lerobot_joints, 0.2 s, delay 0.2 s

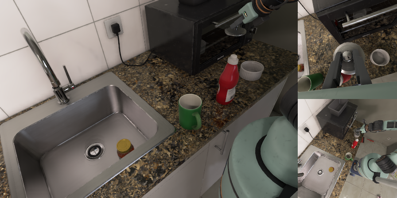R joints -56 -54 -76 139 93 -36 46, 395 -271 472, 66 -15 -73, -22 -97 0, 21. Torso joints 339. Camera 48 394 801, 60 -41 -68, -65 -75 -11
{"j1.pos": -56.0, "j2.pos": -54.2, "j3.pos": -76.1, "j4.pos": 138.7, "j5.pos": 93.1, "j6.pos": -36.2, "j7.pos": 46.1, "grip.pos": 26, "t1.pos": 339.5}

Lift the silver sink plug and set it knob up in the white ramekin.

{"j1.pos": -55.2, "j2.pos": -57.6, "j3.pos": -88.3, "j4.pos": 134.8, "j5.pos": 78.6, "j6.pos": -36.1, "j7.pos": 54.7, "grip.pos": 0, "t1.pos": 339.4}
